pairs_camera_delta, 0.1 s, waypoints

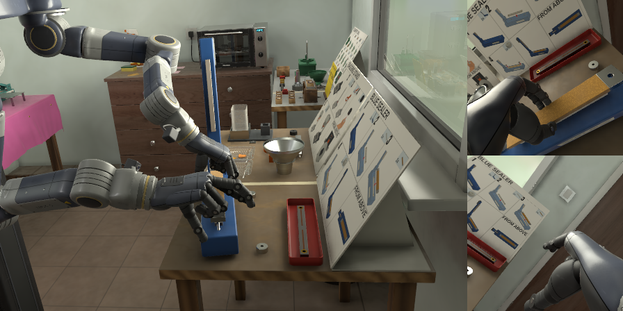R -15 113 788, 66 69 30, 75 -63 -21, 96, tips 15 -10 124, 24 99 126, 6 102 125, -10 40 66, -21 39 59. L -40 77 1042, 6 93 36, -100 8 -2, 27, tips 15 -26 124, 23 -68 125, 6 -68 125, -10 -43 56, -22 -42 51. Base. Camera 554, -7 -93 -37

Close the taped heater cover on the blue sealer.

R: position x=+0 y=+0 z=+0 rotation rx=+0.0 ry=+0.0 rz=+0.1 grip=-26 thumb thumb_x=+0 thumb_y=+17 thumb_z=+1 index index_x=+0 index_y=-9 index_z=-1 middle middle_x=+0 middle_y=-16 middle_z=+0 ring ring_x=+0 ring_y=+0 ring_z=+0 little little_x=+1 little_y=+0 little_z=+0 | L: position x=-1 y=+6 z=+2 rotation rx=-0.1 ry=+0.2 rz=-0.5 grip=-15 thumb thumb_x=+1 thumb_y=-18 thumb_z=-5 index index_x=+0 index_y=+10 index_z=-3 middle middle_x=+0 middle_y=+7 middle_z=-2 ring ring_x=+1 ring_y=+0 ring_z=+0 little little_x=+1 little_y=+1 little_z=+1 | base forward=+0 left=+0 turn_left=+0.0
